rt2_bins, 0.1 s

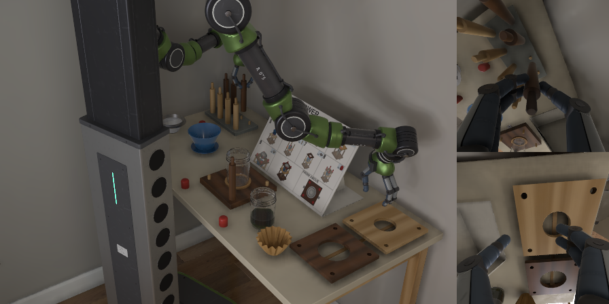R 416 -567 100, -2 -2 -100, -30 -95 2, 74, tips 0 -46 146, 12 45 147, -12 45 147. L 689 164 186, 1 0 -100, 62 -79 0, 14, tips 0 17 145, 12 -15 146, -12 -14 146. Base. Camera -1065 -1110 1170, 68 52 -52, 61 -79 0

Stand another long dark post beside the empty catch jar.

0 128 128 128 128 128 128 106 128 128 128 128 128 128 128 128 128 115 114 134 128 128 120 254 128 128 128 128 128 128 128 128 128 128 128 128
